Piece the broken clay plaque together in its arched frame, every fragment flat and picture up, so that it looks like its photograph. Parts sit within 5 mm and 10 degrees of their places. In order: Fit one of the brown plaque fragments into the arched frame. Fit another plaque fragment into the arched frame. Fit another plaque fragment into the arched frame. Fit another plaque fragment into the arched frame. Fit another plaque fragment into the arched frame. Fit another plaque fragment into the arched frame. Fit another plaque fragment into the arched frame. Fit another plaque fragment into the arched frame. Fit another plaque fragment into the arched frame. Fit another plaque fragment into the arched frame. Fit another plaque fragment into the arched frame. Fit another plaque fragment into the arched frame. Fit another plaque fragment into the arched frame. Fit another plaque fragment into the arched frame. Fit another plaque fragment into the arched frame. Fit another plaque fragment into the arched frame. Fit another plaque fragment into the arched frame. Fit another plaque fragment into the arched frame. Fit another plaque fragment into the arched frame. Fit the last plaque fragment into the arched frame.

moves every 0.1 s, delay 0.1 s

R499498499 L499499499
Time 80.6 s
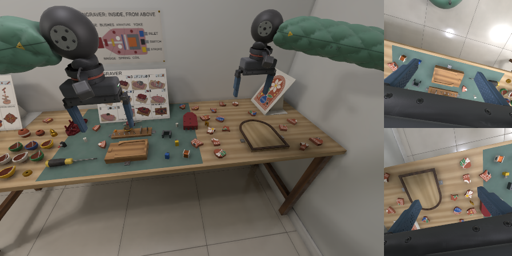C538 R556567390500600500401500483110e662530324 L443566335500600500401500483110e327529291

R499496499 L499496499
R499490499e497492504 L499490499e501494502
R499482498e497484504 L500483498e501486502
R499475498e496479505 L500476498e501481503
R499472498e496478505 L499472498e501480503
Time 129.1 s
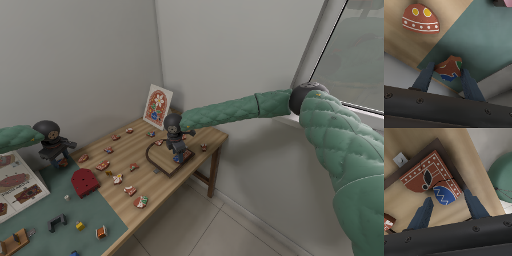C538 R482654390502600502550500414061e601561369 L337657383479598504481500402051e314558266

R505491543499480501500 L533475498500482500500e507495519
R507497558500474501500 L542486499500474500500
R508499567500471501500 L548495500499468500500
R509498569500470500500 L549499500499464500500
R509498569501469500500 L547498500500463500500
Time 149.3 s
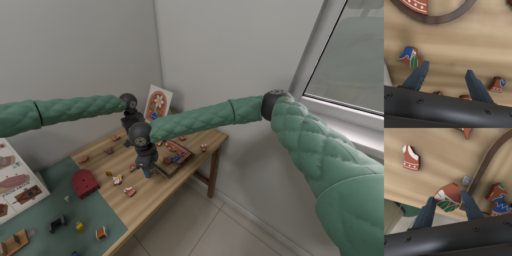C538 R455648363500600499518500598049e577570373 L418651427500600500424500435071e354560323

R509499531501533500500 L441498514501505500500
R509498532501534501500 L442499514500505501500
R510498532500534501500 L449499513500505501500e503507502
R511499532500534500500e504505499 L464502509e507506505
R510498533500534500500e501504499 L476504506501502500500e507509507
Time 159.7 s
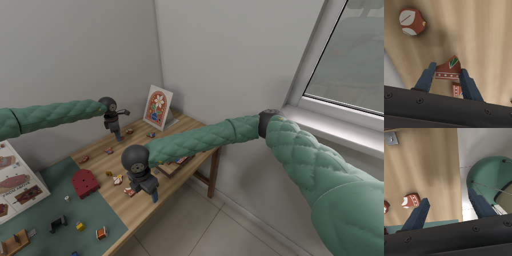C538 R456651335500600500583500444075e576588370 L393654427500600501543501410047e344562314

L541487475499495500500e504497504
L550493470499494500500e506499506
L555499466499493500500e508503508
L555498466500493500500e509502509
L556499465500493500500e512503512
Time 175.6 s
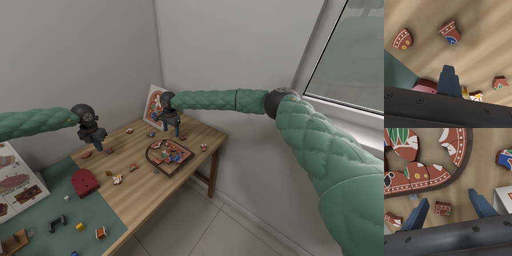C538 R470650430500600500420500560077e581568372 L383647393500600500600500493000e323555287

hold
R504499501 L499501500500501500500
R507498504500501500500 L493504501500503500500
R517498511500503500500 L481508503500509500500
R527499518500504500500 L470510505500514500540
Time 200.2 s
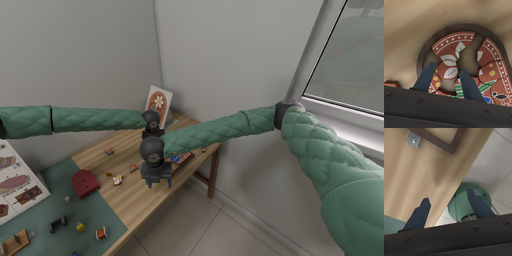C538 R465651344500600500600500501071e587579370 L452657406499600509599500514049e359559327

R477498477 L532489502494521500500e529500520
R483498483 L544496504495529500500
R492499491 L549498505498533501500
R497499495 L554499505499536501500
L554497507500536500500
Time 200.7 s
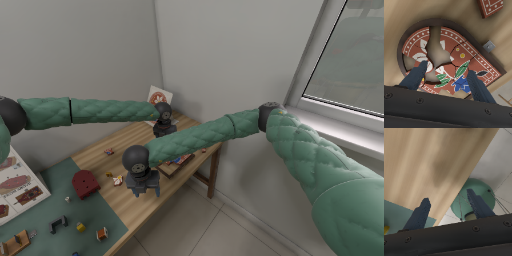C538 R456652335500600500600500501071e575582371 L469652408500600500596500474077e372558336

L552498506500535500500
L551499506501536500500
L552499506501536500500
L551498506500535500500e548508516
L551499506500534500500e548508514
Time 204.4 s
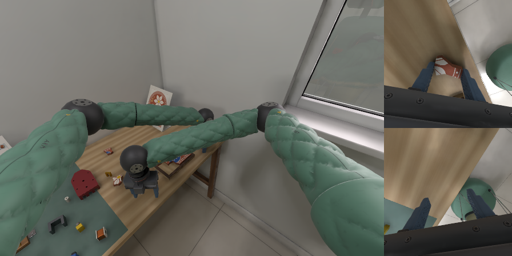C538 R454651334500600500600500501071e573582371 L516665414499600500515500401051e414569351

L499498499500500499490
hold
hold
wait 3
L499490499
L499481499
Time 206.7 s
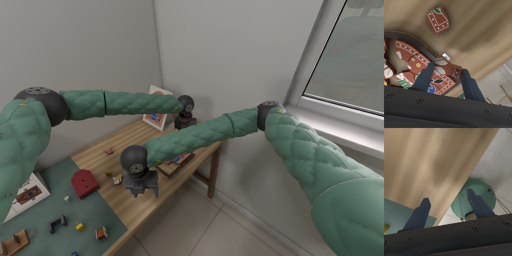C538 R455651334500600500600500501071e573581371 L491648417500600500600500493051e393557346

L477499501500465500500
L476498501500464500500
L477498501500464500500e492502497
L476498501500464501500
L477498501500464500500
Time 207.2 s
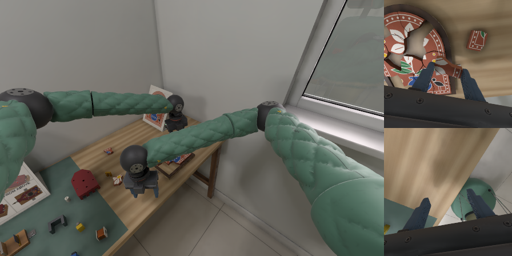C538 R455651334500600500600500501071e573581371 L478648418500600500584500555051e384556342

L477499501500464500500
L477498502500464500500
L477498501500464500500
L478499501500465500500
L480503501500467500500e493505496
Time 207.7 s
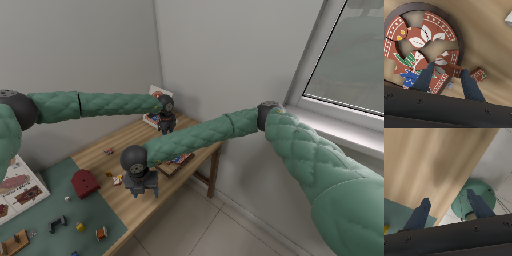C538 R455651334500600500600500501071e573581371 L466648419500600500533500594051e376555338

L482508501500472500500e498507499
L488513500500481500500
L494515500500490500500
L498516499500496501500
L500511499
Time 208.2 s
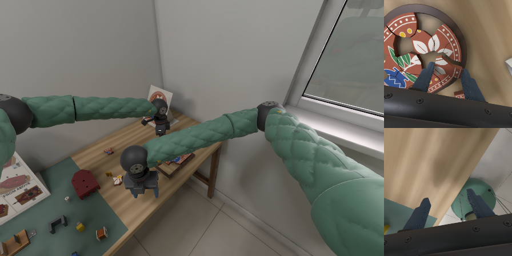C538 R455651334500600500600500501071e573581372 L459655420500600500497500600051e373557336

hold
hold
hold
hold
L501499500
L502499500
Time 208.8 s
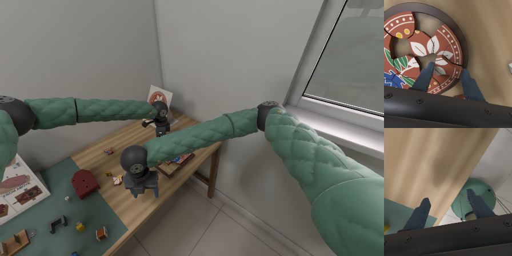C538 R455651334500600500600500501071e573581372 L459657420500600500496500600051e373559337

L503498499
L502498499
hold
hold
L501501499500499500500
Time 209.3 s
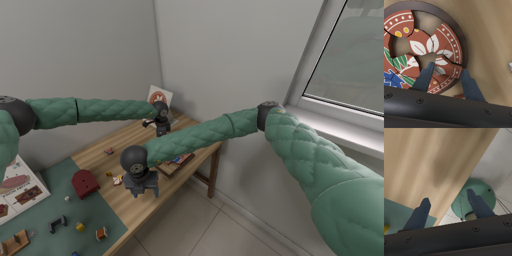C538 R455651334500600500600500501071e573581372 L460657420500600500496500600051e374559337

L501505499
L501508499
L500509499
L500506499
L500503499
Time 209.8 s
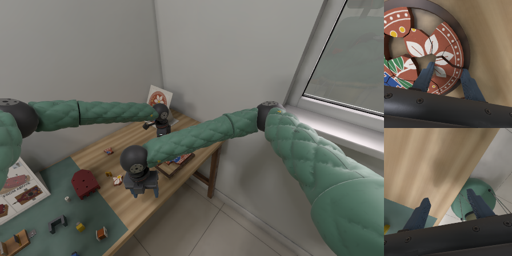C538 R455651334500600500600500501071e573581371 L460661420500600500496500600051e374561337

hold
L500499499500500500510
L500499499500500500506
hold
hold
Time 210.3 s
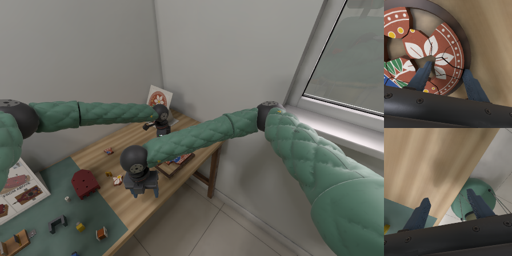C538 R455651334500600500600500501071e573581372 L460662420500600500496500600061e374562337

hold
hold
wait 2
L501490499
L500481499
L497474499
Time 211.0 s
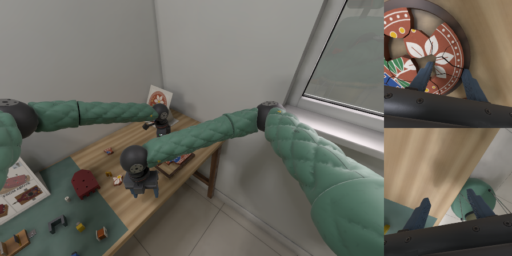C538 R455651334500600500600500501071e573581371 L460660420500600500496500600057e374561337

L491474498500500500521
L478481496
R500499500 L462490494
R498499503 L449497492e471499481
R495499507 L443498491500501500500
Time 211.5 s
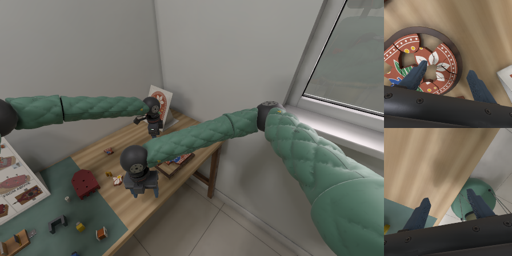C538 R455651335500600500600500501071e573581372 L448651418500600500496500600078e366556332

R488499519 L439498491
R480498532e489495501 L440498491
R474499542 L440499491
R470498549 L439498491
R469500551 L441500490
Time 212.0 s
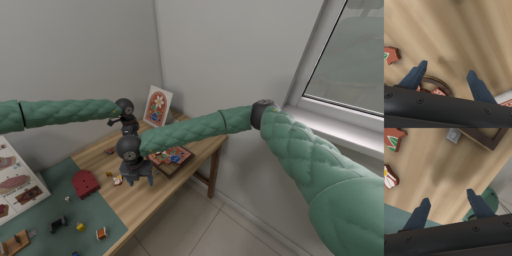C538 R445651350500600500600500502071e569580372 L416652414500600500496500600078e348554318

R469498552 L441498491
R470498550 L443498491500501500500
R472499545 L449499492e485502483
R480503533e482504498 L463502494e492504490
R487506521e482505498 L477504496
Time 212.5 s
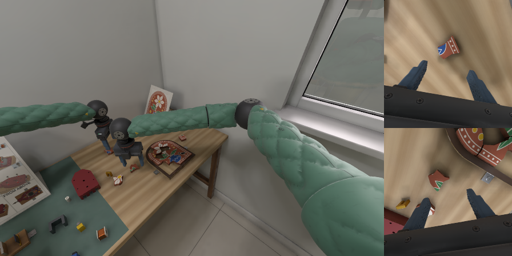C538 R430652375500600499600500501071e557579373 L388652410501600500497500600078e335554303

R495507510e488506498 L490506497
R499506503e491505499 L497506499
Re494505499
R501500499
hold
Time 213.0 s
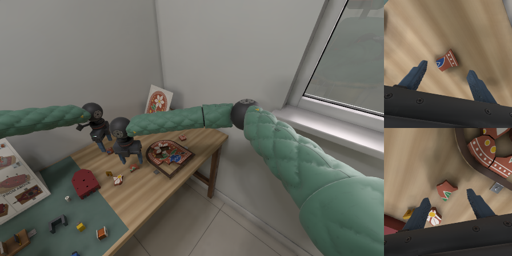C538 R428655379500600500600500501071e553579372 L383655409500600500497500600078e333556300

hold
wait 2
R502498499
R503498500
R503498500 L502498499
hold
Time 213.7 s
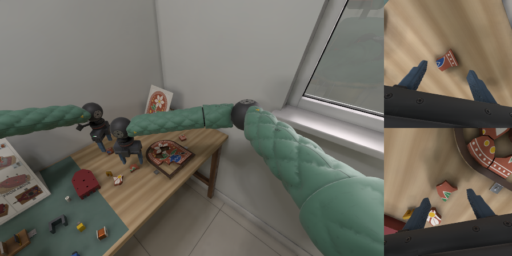C538 R428655380500600500600500501071e553580372 L383655409500600500497500600078e333556300

hold
hold
R500504499500500500486 L500504499500500500486
R500510499 L500510499500499500500
R500513499500499500500 L500513499
R500512500 L500512499
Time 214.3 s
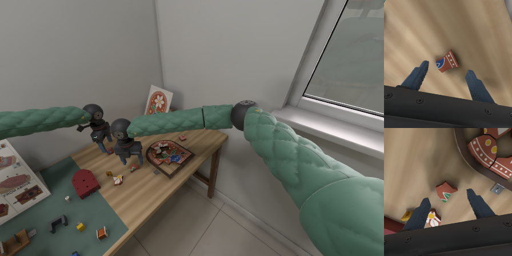C538 R428657379500600500600500501066e553581372 L383657409500600500497500600064e333557301

R500511499 L501511498
R501509499 L501509498
R501506499 L501506499
R501504499 L501503499500499501500
hold
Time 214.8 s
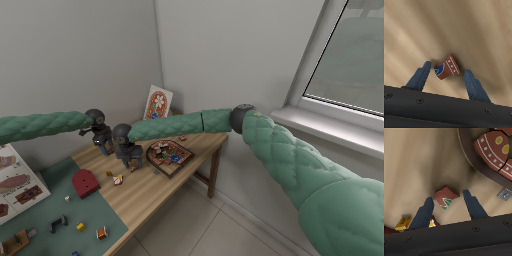C538 R428663380500600500600500502057e552584371 L383663409500600500497500600064e334560301

hold
hold
R501498499500499500460 L500498499500500500460
R501498499500499500460 L500498499500500500460
R501498499500500500460 L501498499500500500460
R501499499500500500490 L501498499500500500460
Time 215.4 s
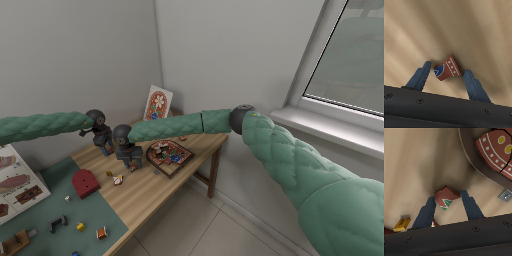C538 R428664379500600500600500503046e552584371 L383664409500600500496500600059e334560302

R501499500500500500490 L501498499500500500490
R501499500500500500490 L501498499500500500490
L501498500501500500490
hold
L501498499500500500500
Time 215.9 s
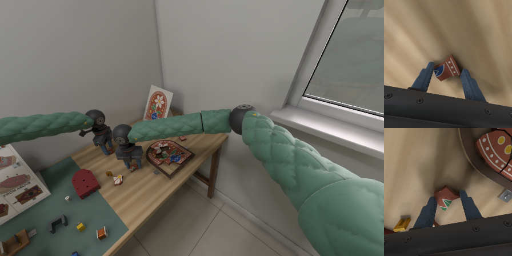C538 R428664380500600500600500503046e552584371 L383664409500600500496500600052e334560302

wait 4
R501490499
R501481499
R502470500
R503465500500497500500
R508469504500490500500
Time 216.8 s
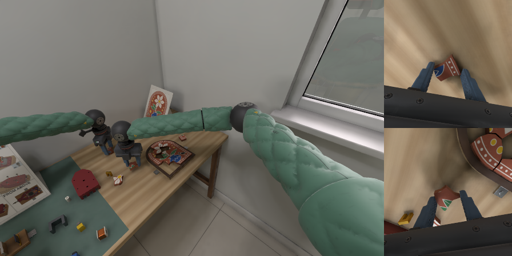C538 R428657379500600500600500503046e553581372 L383664409500600500496500600052e334560302

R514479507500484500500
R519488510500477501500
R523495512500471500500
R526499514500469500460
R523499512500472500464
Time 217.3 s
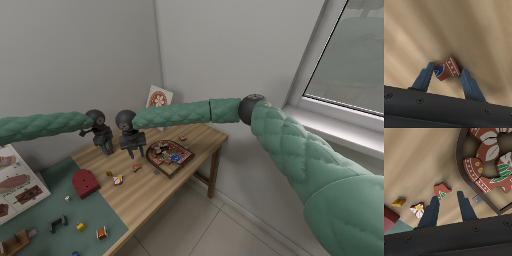C538 R435648384500600500594500535036e560575373 L383664409500600500496500600052e334560302

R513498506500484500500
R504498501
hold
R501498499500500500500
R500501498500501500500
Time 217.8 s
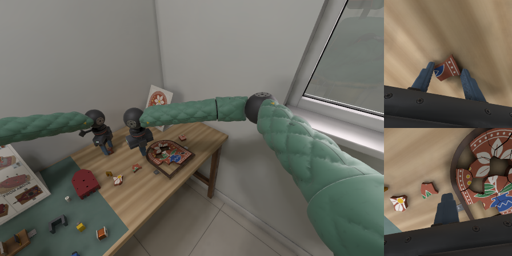C538 R440648387500600500582500558000e565573374 L383664409500600500496500600052e334560301

R498506497500504500540
R493511493500511500540
R487512489500519500540
R482510486500524500540
R481505485501525500525
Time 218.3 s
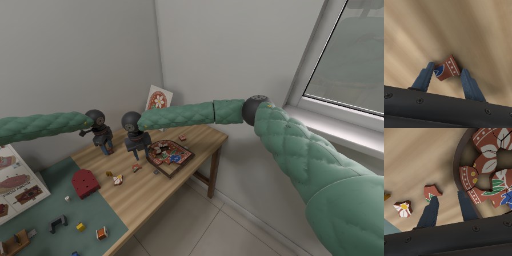C538 R437652385500600500589500545045e562576373 L383664409500600500496500600052e333560301

R486500488501520500500
R492498492500513501500
R497498497500507501500
hold
hold
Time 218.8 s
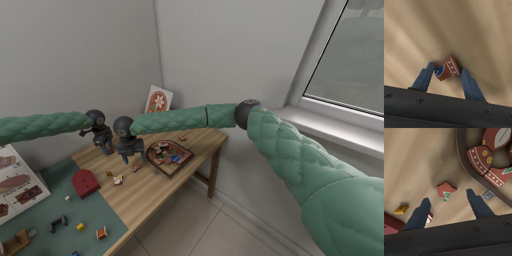C538 R431654380500600500599500516070e556580373 L383664409500600500496500600052e334560302

R501500499500499500487
R501505498
R501511498
R501514498500499500500
R501514498
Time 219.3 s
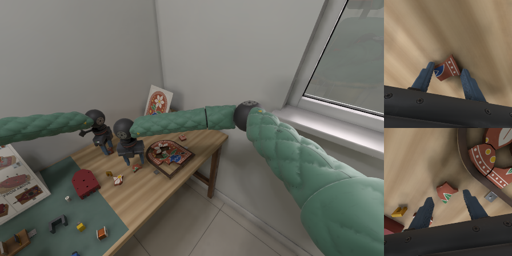C538 R431657380500600500599500516057e556581372 L383664409500600500496500600052e334560302

R501512498500499500500
R501510499
R501507499
R501504499
hold
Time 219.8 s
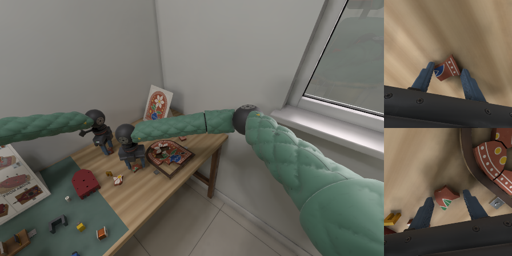C538 R431664380500600500598500517057e555585371 L383664409500600500496500600052e334560302

hold
R501499499500500500460
R501499499500500500460
R501499499500500500460
R501498499500500500460
R501498499500500500490
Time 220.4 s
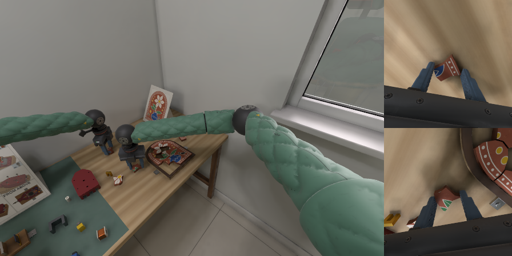C538 R431664380500600500598500517046e555585371 L383664409500600500496500600052e334560302

R501498499501500500490
R501498499501500500490
hold
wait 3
R501490499
R501481499
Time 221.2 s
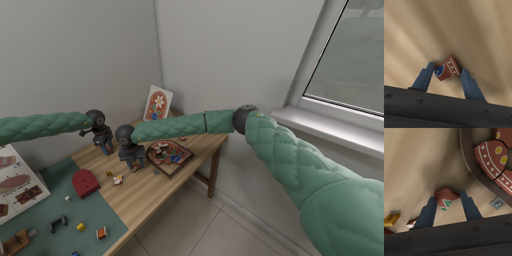C538 R431664379500600500598500517046e555585371 L383664409500600500496500600052e334560302

R501470500500499500500
R503466501499497500500
R509469505499490500500
R515479509500482500500
R521488513500475500500
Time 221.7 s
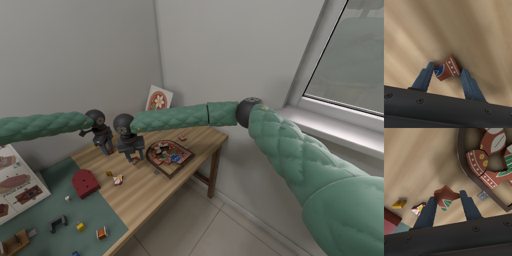C538 R433650381500600500596500527046e557578373 L383664409500600500496500600052e334560302

R525495515500469500500
R528498517500466500500
R528498517500465500500
R528498517500465500500e517493500
R527499517499466500500
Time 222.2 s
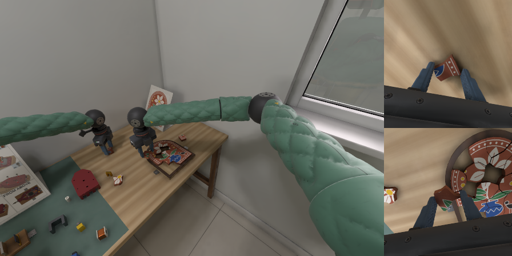C538 R446648390500600500566500575046e568573373 L383664409500600500496500600052e334560301

R526502516500468500500
R522508513500473500500
R516512509500481500500
R509515505500489500500
R504513502
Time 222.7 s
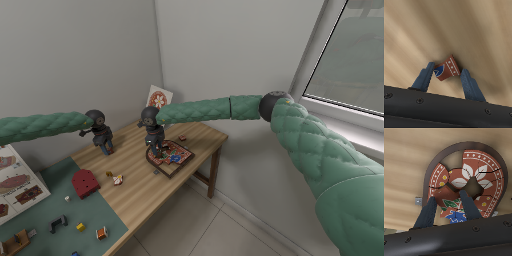C538 R456652397500600500524500597046e578571373 L383664409500600500496500600052e333560301

R502510500500498500500
R501504499
hold
R501498499
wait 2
R501499499
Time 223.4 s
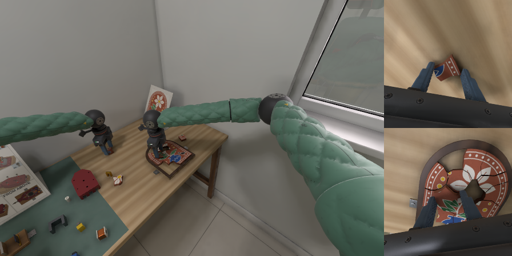C538 R457656397501600500521500598046e578574372 L383664409500600500496500600052e333560301

hold
R502499499
R502499499
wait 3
R500499499
R500499499500501501500
hold
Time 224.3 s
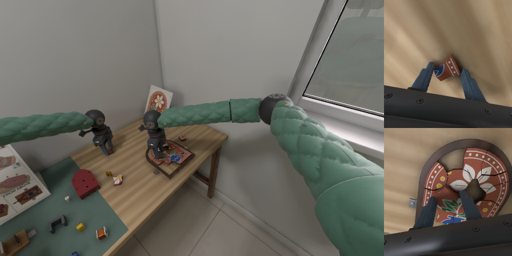C538 R457657397501600500521500598046e578574372 L383664409500600500496500600052e333560301

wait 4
R500498499
hold
hold
R501498499
hold
hold
hold
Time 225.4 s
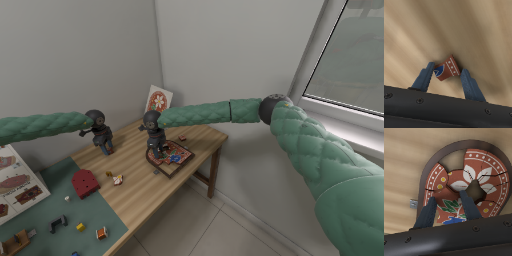C538 R456657397500600500522500597046e578574372 L383664409500600500496500600052e333560301

hold
R502498499
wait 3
R501501499500499500500
R501503499
R501505499
